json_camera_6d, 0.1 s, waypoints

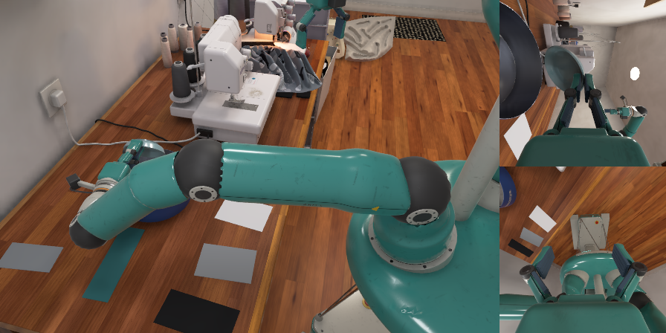R 160 -284 875, 0 75 66, 86 -34 38, 96. L -259 -42 876, 15 -68 72, 0 -72 -69, 5. Camera 759, 0 -75 -66
{"right": {"position": [0.160, -0.284, 0.875], "rotation": [-0.510, -0.572, 0.643, 0.860, -0.337, 0.383], "gripper": 0.096}, "left": {"position": [-0.259, -0.042, 0.876], "rotation": [-0.989, -0.106, 0.107, 0.003, -0.724, -0.690], "gripper": 0.005}}

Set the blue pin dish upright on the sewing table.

{"right": {"position": [0.160, -0.284, 0.875], "rotation": [-0.510, -0.572, 0.642, 0.860, -0.337, 0.383], "gripper": 0.096}, "left": {"position": [-0.253, -0.052, 0.878], "rotation": [-0.985, -0.054, 0.163, -0.035, -0.865, -0.501], "gripper": 0.000}}
